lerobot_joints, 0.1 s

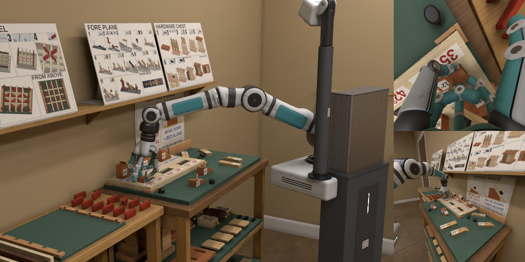R joints -58 55 48 4 68 35, 450 648 875, 3 17 -99, 93 35 9, 33, tips 0 -23 146, 110 -35 131, 14 20 147, -15 20 147, 20 6 93. Torso joints 541. Base. Camera -1106 1687 1473, 74 -63 -22, -65 -76 0
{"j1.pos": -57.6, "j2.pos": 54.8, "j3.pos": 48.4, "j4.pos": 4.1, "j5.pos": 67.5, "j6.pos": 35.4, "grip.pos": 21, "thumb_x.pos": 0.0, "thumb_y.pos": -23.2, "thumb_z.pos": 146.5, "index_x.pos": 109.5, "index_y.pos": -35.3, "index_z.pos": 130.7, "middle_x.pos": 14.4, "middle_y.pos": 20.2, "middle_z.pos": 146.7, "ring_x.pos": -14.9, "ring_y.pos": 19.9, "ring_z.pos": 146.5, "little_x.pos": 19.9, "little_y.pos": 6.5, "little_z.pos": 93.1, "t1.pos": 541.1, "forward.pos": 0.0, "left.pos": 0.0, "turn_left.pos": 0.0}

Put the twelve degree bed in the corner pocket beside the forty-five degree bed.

{"j1.pos": -57.6, "j2.pos": 55.6, "j3.pos": 47.1, "j4.pos": 4.1, "j5.pos": 68.6, "j6.pos": 35.5, "grip.pos": 12, "thumb_x.pos": 0.0, "thumb_y.pos": -21.2, "thumb_z.pos": 146.5, "index_x.pos": 111.4, "index_y.pos": -35.9, "index_z.pos": 128.9, "middle_x.pos": 14.4, "middle_y.pos": 19.2, "middle_z.pos": 146.7, "ring_x.pos": -13.9, "ring_y.pos": 19.9, "ring_z.pos": 146.5, "little_x.pos": 19.8, "little_y.pos": 6.5, "little_z.pos": 93.1, "t1.pos": 541.0, "forward.pos": 0.0, "left.pos": 0.1, "turn_left.pos": 0.0}
